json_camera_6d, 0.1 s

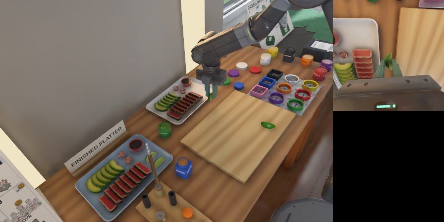R 186 -70 976, 12 74 66, 80 32 -51, 20. Base. Camera 693, -12 -74 -67
{"arm": {"position": [0.186, -0.070, 0.976], "rotation": [0.588, -0.591, 0.553, 0.800, 0.319, -0.509], "gripper": 0.020}, "base": [0.000, 0.000, 0.000]}

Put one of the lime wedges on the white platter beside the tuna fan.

{"arm": {"position": [0.182, -0.101, 1.022], "rotation": [0.638, -0.571, 0.517, 0.761, 0.362, -0.538], "gripper": 0.018}, "base": [0.000, 0.000, 0.000]}
